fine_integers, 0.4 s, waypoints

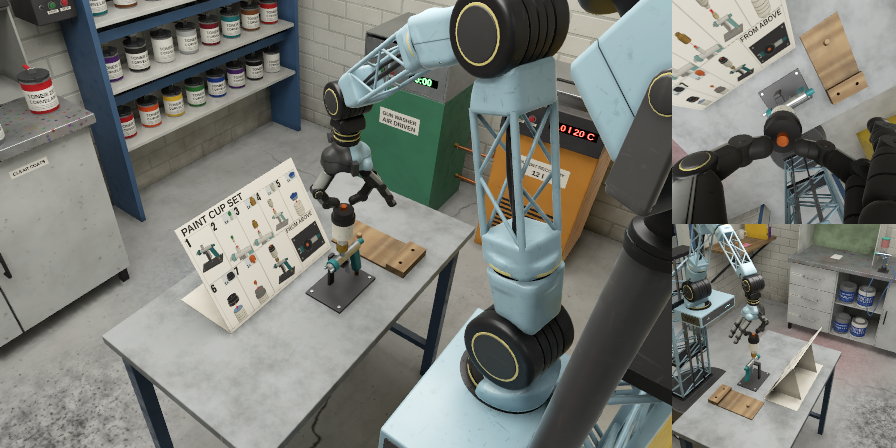R 567 -171 301, 0 0 -100, -53 -85 0, 23, tips 0 -25 158, 30 111 167, 0 21 160, -30 112 167. Base. Camera -54 656 1064, 48 -62 -62, -78 -63 2
56737,-17121,30075,30175,-8733,-2,2256,0,-2475,15766,3034,11125,16711,0,2111,15973,-3034,11151,16709,0,0,0

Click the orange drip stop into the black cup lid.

53774,-18224,34075,30129,-8601,1641,3480,0,-3093,15765,3034,12393,15779,0,2795,15973,-3034,12374,15775,14,0,0
